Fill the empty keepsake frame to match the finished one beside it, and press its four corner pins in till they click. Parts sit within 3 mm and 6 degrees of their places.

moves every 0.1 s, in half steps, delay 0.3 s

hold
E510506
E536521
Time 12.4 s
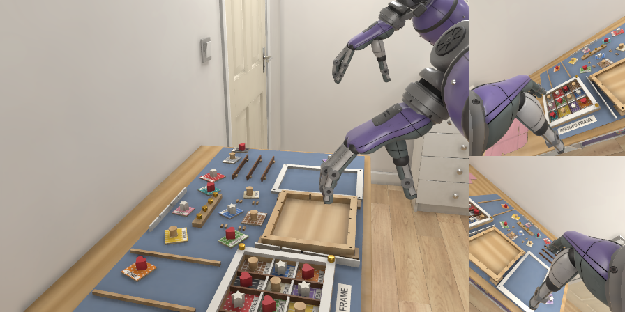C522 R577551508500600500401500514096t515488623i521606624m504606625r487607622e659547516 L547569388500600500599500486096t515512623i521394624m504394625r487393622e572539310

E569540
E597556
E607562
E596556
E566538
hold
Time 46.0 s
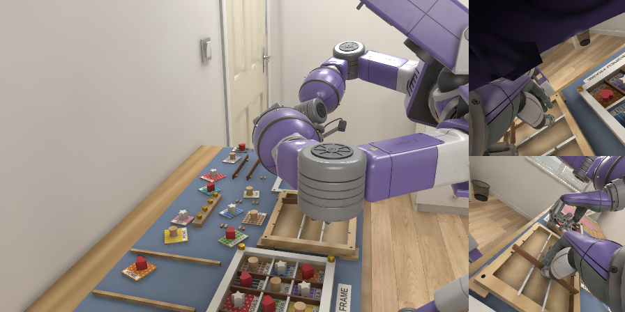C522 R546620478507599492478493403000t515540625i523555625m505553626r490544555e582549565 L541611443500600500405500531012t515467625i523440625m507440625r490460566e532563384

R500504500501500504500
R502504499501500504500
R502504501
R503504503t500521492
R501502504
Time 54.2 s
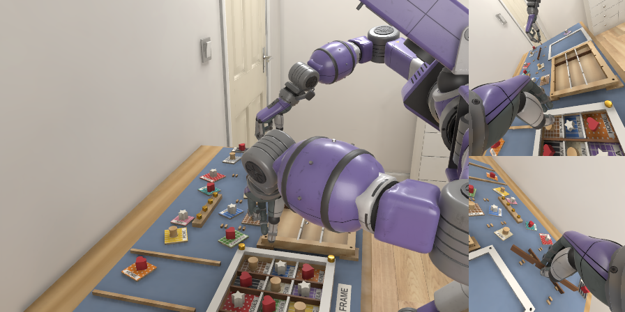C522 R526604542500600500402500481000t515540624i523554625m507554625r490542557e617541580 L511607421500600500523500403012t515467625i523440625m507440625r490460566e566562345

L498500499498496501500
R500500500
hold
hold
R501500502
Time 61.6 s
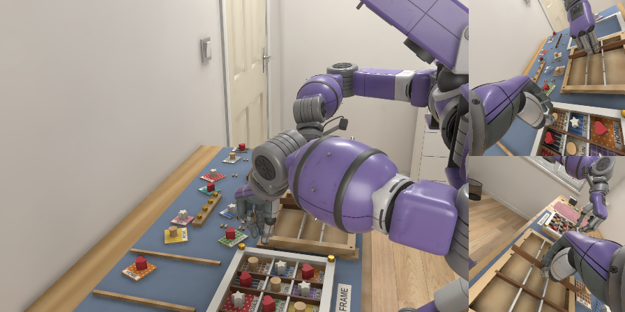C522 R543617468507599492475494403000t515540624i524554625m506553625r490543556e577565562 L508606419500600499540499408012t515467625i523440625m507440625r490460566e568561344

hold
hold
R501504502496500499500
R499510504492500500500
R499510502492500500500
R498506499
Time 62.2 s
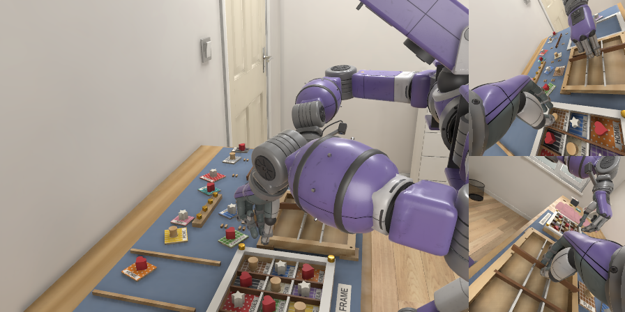C522 R543618468507599491476493403000t515540624i524554625m506553625r490543556e577566562 L508606419500600499540499409012t515467625i523440625m507440625r490460566e568562344

R498504494
R498504494501500502500
R499504496
R498504499501500504500
R498506499501500504500
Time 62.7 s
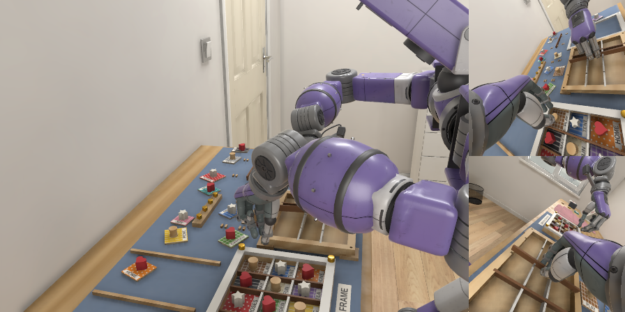C522 R543620468506599488476489404000t515540624i524555625m506553625r490543556e578568562 L508606419500600499540499409012t515467625i523440625m507440625r490460566e568562344

R498506501502500506500
R500506500
R501504502501500504500
R501504502
R501504504501500502500
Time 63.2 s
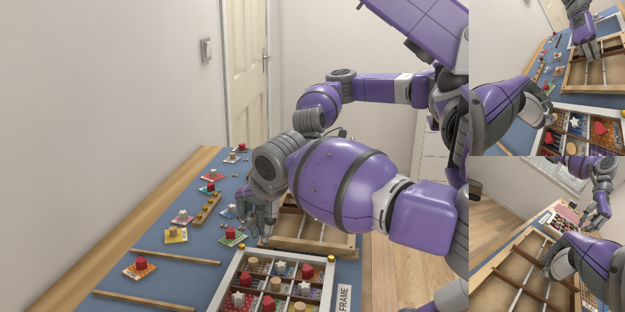C522 R542622467503599489476490403000t515540624i524555625m506553625r490543556e578568562 L508606419500600499540499409012t515467625i523440625m507440625r490460566e568562344

R501504504
R502502506
R501504504
R502506499501500502500
R501510498501500504500
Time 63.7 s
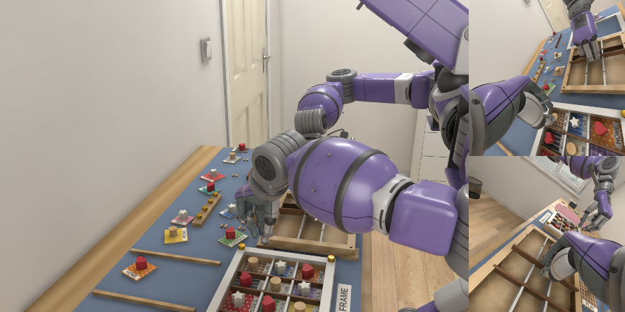C522 R542622468502599489476490403000t515540624i524554625m506554625r490543556e579569563 L508606419500600499540499409012t515467625i523440625m507440625r490460566e568562344

R501512498501500504500
R499512498501500504500
R500512500
R500508500
hold
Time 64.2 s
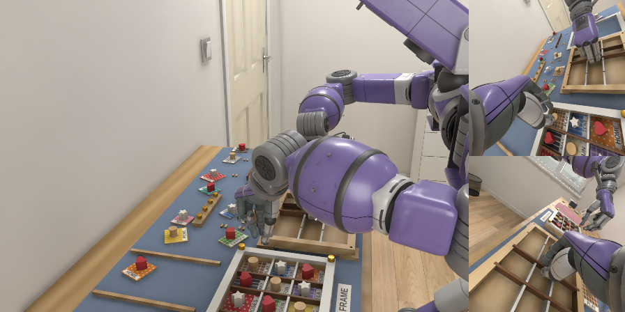C522 R542625468499599490477490403000t515540624i524554625m506553625r490543556e578570563 L508606419500600499540499409012t515467625i523440625m507440625r490460566e568562344

hold
R500500500
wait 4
R500502500t500509497i499496499m499495498
R500504500t499500500i500499500m500499500
Rt500499500i500501500m500501500
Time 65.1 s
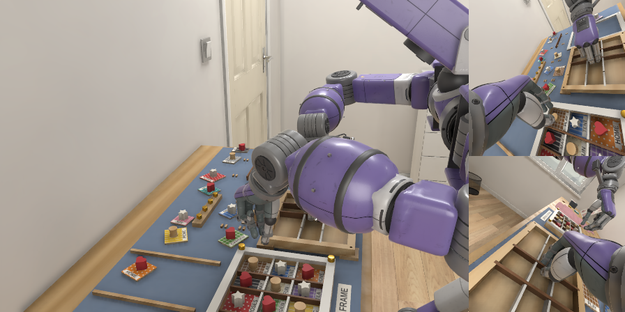C522 R542625468499599490477490403000t515540624i524554625m506553625r490543556e578570563 L508606419500600499540499409012t515467625i523440625m507440625r490460566e568562344

R500502500t500498500i500502500m500502500
R500492500t500498500i500502500
R502478499t500497500i500503500m500503500
R500458500502500499500t500496500i500503500m500503500
R500444500506500500500m500504500r500499503
R499442498510500499500i500502500r500498506
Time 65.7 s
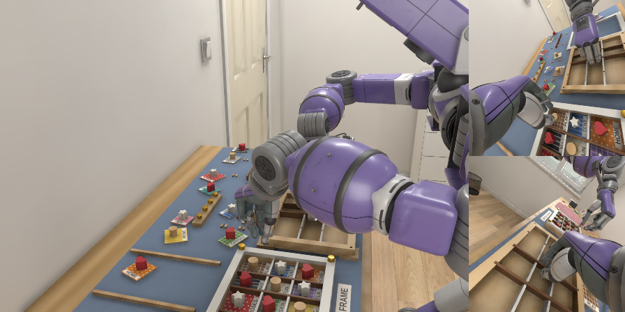C522 R543623468499599490477490403005t515537624i524558625m506556626r490543556e578569563 L508606419500600499540499409012t515467625i523440625m507440625r490460566e568562344

R499452496514500498500r500497507
R499474498511500497500t500499501r500498506
R499490498508500498500r500499504
R500500500504500499500t500499500
R500500500
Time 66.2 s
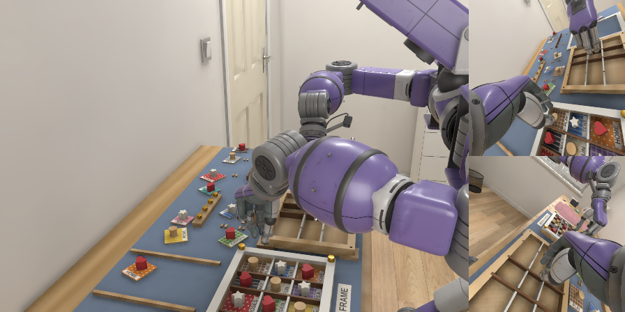C522 R542611468500600498477498403012t515534624i524561625m506560626r490540563e576560560 L508606419500600499540499409012t515467625i523440625m507440625r490460566e568562344

Rr500500501
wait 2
B500496500
B500489500
B500481501
L501498504500500500500 B500475502
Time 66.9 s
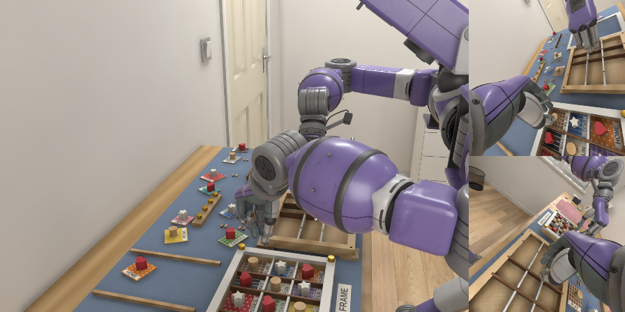C522 R543611468500600500477500403013t515533624i524561625m506560626r490540566e575560560 L508606419500600499540499408012t515467625i523440625m507440625r490460566e568562345

B500470502
L500500500 B500466502
B500465501
B500466501
B500469501
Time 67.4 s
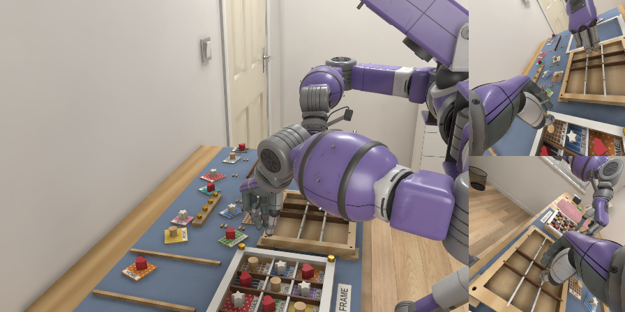C522 R546611478500600500477500403013t515533624i524561625m506560626r490540566e578560572 L511606429500600500541500409012t515467625i523440625m507440625r490460566e572562357

B501473502
B501479501
B500487501
B500494500
hold
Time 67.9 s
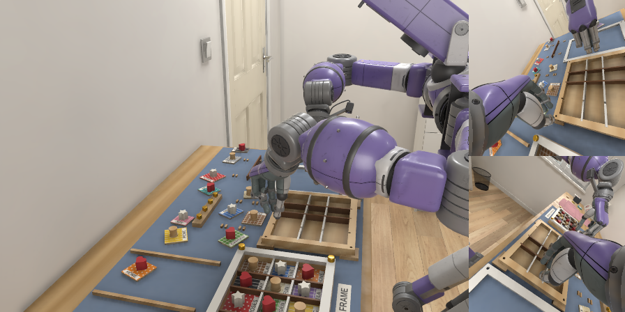C522 R550611494500600500478500403013t515533624i524561625m506560626r490540566e582560586 L516606444500600499541499409012t515467625i523440625m507440625r490460566e577562371

hold
hold
hold
hold
R502500514500504500500 L500502513500496500500t500501500i500499500m499499500
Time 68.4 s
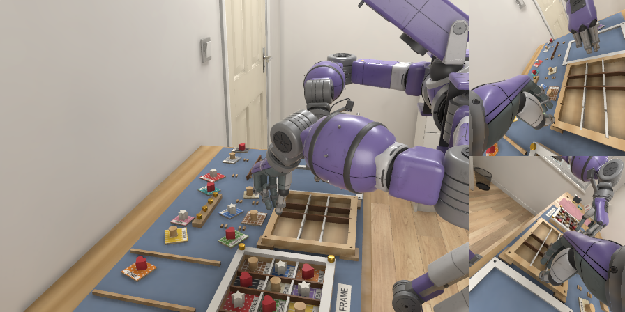C522 R551611496500600500478500403013t515533624i524561625m506560626r490540566e583560588 L517606446500600499541500409012t515467625i523440625m507440625r490460566e577562372

R501498533500508500500 L497502532500492500500
R505496565500516500500 L497504561500486500500
R507494594500522500500 L494506587500480500500
R508492621500530500500e600494573 L493510612500474500500
R510492633500534500500e616496570 L491510628500472500500
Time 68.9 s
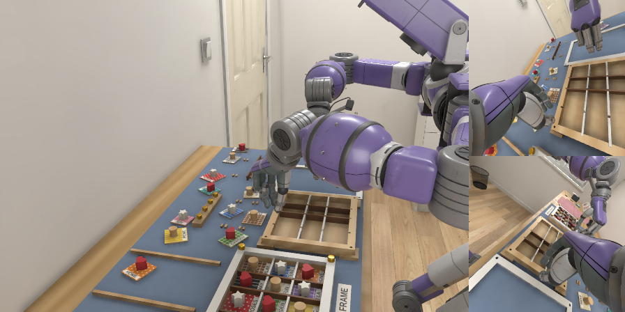C522 R551611502500600500472500404013t515533624i524561625m506560626r490540566e587560593 L516607453500600499546499411014t515468625i523439625m506439625r490460566e573562374

R511492643500536500500e626498561 L492510636501468502500
R511492645500536500500 L492510636501468502500
R509492645502536499500 L490510636502466501500e412496620
R510492641501534498500 L491512634502468499500e422498627
R509490643502536499500 L490510636500468500500e432500639
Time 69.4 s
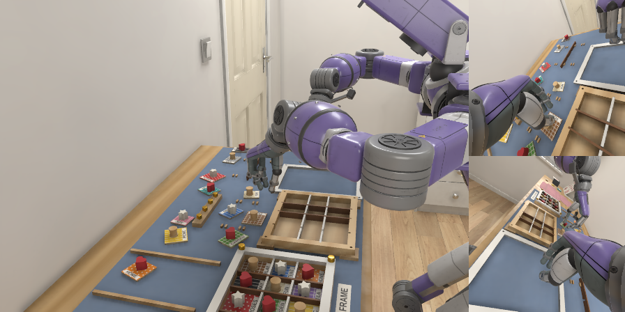C522 R553609536499600499445499416013t515533624i524561625m506560626r490540566e618560610 L514609484500600499567499425014t515468625i523439625m506439625r490460566e551562394

R509492639500534500500 L491510632500468500500e448504644
R507492625500532500500 L491508632501468502500e464504648
R508494612502528499500 L489512634501466502500e477506657
R505496580502520499500 L489514634501468502500e493506654
R504496549500512500500 L491514626501470502500e509506645
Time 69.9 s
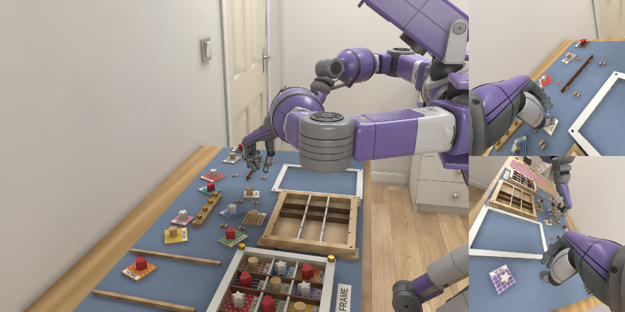C522 R556607571500600499423499436013t515533624i524561625m506560626r490540566e643561613 L512611518501600500585499447014t515468625i523439625m506439625r490460566e536562429

R500496523 L493524610501472502500e520512634
L494536585500478500500
R499502498502500499500 L495538556500486500500
R499500498 L496534528
L496520509502496501500
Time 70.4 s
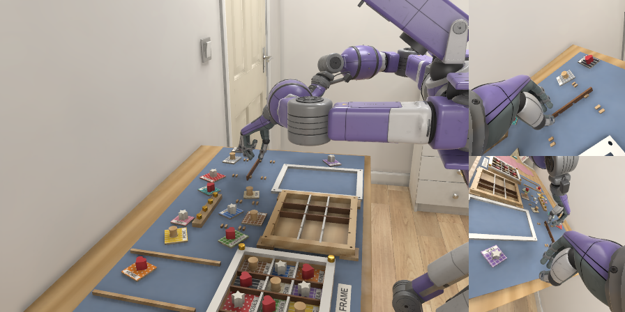C522 R557606583500600499417499445013t515533624i524561625m506560626r490540566e648561613 L510617548500600499595500469014t515468625i523439625m506439625r490460566e538564465

hold
hold
hold
hold
hold
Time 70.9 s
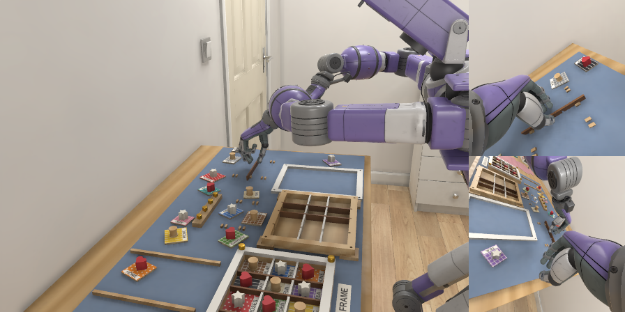C522 R557606583500600500417500445013t515533624i524561625m506560626r490540566e648561612 L509621552500600500596500473014t515468625i523439625m506439625r490460566e540567470

L499500498
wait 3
L498502501500502500500
L499506502
L499510502500502500500
L499510502
L498510501
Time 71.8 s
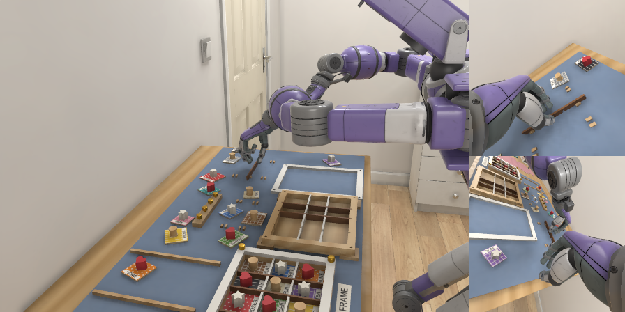C522 R557606583500600500417500445013t515533624i524561625m506560626r490540566e648561613 L509621552500600500596500472014t515468625i523439625m506439625r490460566e539568469

L500510500
L500510500
L500510500
L500510500
L500510500
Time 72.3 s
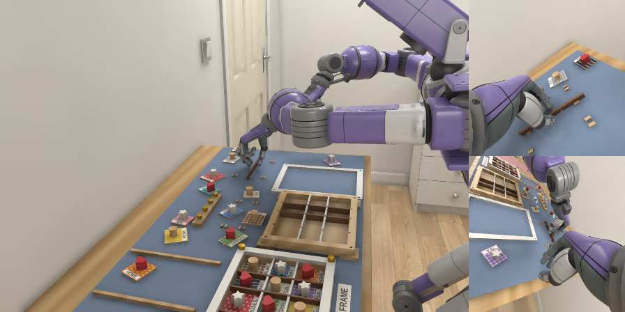C522 R557606583500600500417500445013t515533624i524561625m506560626r490540566e648561613 L509624552500600500596500472014t515468625i523439625m506439625r490460566e540569470

L500508500
hold
L500502500
hold
hold
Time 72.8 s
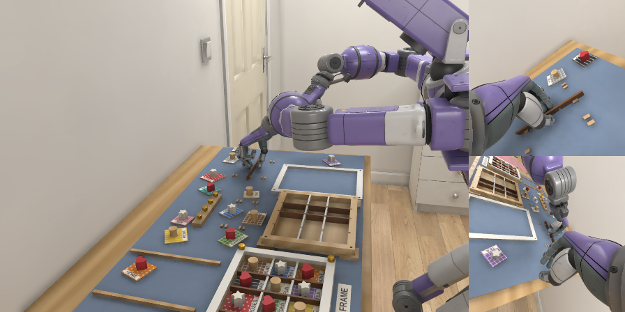C522 R557606583500600500417500445013t515533624i524561625m506560626r490540566e648561613 L509626552500600500596500472014t515468625i523439625m506439625r490460566e540570470

R504504493500494500500t500494500i500506500m500506500 Lt500494500i500505500m500505500
R511508480500486500500t500493500i500507500m500508500
R524514462500472500500m500506500 Lt500493500i500505500m500505500
R536520444500458500500 Lt500494500i500505500m500505500
R544526429500446500500 Lt500494499i500505500m500505500
R548530421500440500500 Lt500496499i500503500m500501500
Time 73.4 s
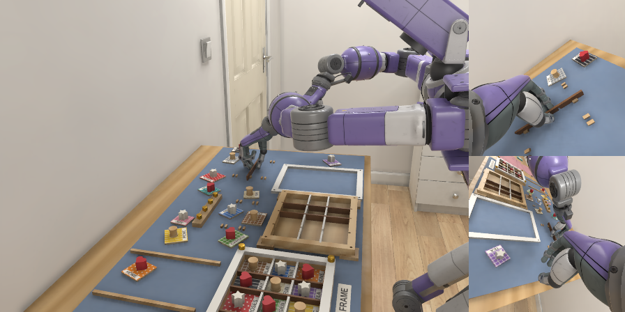C522 R559607579500600500423500436026t515527624i524567625m506567626r490540566e648561612 L509626552500600500596500472005t515464625i523444625m506443625r490460566e540570470

R544534429499446498500 Lt501489496i499503498m500503497r500500499
R535536442499456498500 L500500500t502482493i498506496m500506495r500500497
R521534465498474499500 L500490500t502478491i498509496m499509495
R511530482498486501500 L499474498t502480492i498510496r500500497
R507518494500494500500 L502454487500506500500r500500497e490470480
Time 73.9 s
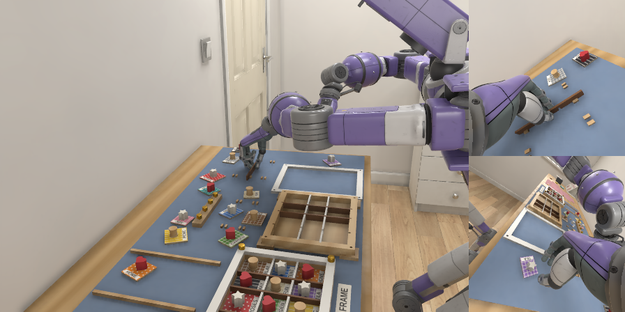C522 R570615562500600501459500409027t515526624i524568625m506568626r490540566e645563613 L509626552500600500596500472000t515460624i523446625m506445625r490459565e540570470

L508442471500514500500e483462455
R499500498 L517444445500526500500r500500497
L524458418502536499500
L530478395501546498500r500499497
L534490380501554498500e496496343
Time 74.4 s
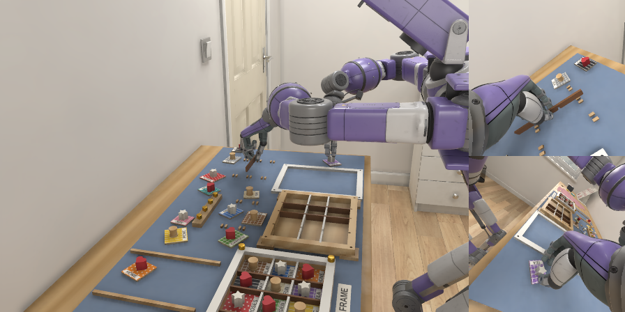C522 R572619559500600500465500406027t515526624i524568625m506568626r490540566e644564613 L511615547499600501593501463000t515459624i524446625m505446625r490459560e537564461

L538498374501558496500e512498336
L540500372501558496500r500499498e529500342
L540502372501558496500e544502345
L538502372501558496500
L536500375501558496500
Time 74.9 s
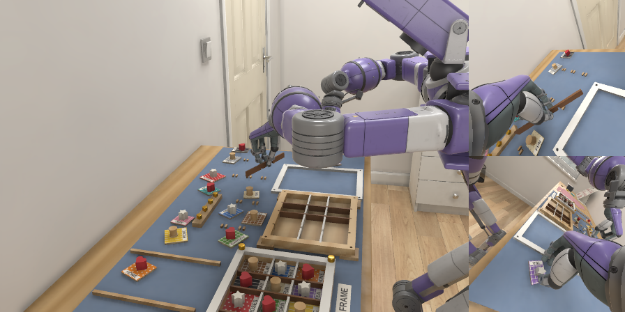C522 R571619559500600500465500406027t515526624i524568625m506568626r490540566e644564613 L519612517501600502567500425000t515459624i524446625m505446625r490458557e537563422

L538502372500560494500
L538502372500560494500
L536502373501558496500
L536502375499558496500
L536502379498556494500
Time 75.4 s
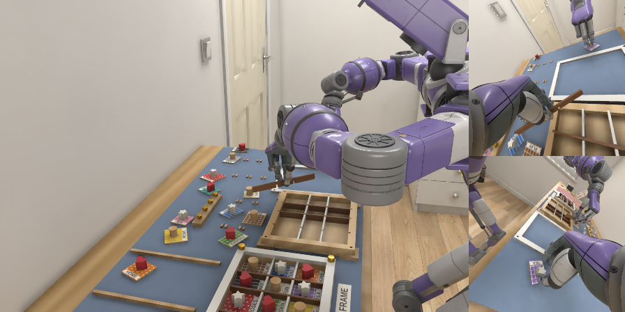C522 R571619559500600500465500406027t515526624i524568625m506568626r490540566e644564613 L529612485505600501522500402000t515459624i524446625m505446625r490458556e554564390

L530512395498550494500
L523522414499540496500
L515530446499526498500
L508528471499514498500
L503518489
